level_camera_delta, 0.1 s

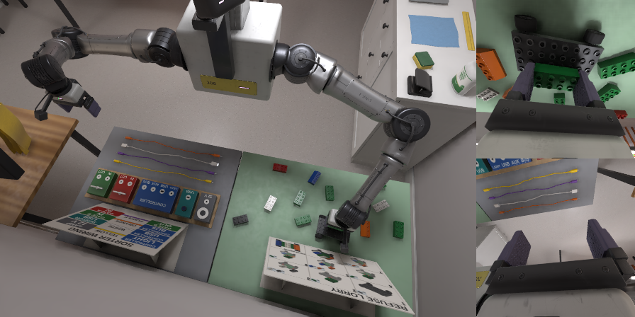R -574 675 522, 0 100 0, -97 0 23, 94. L 315 1047 195, 0 100 0, -95 0 33, 62. Camera 1110, -6 90 43, 100 7 0

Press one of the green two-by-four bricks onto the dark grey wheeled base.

R500500500 L501507499500500500490
